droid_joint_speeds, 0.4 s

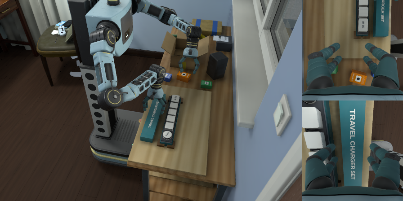R joints 23 52 -58 127 39 -104 -117, 313 -234 81, -1 -26 -97, -100 2 0, 78, tips 19 -47 131, 19 47 131, -19 47 131, -19 -47 131. L joints 52 33 -61 99 -105 76 -125, 463 20 181, 0 -48 -88, -100 1 -1, 57, tips 19 37 131, 19 -37 131, -19 -37 131, -19 37 131. Torso joints 691. Base. Camera 500 -1156 1045, -16 71 -69, 98 22 0

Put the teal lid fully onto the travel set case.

[-0.07, -0.06, -0.11, -0.22, -0.16, 0.21, -0.03, 0.29, 0.000, 0.000, 0.000, 0.000, 0.000, 0.000, 0.000, 0.000, 0.000, 0.000, 0.000, 0.000, 0.00, 0.00, 0.00, 0.00, 0.00, 0.00, 0.00, 0.49, 0.000, 0.000, 0.000, 0.000, 0.000, 0.000, 0.000, 0.000, 0.000, 0.000, 0.000, 0.000, 0.000, 0.000, 0.000, 0.000]
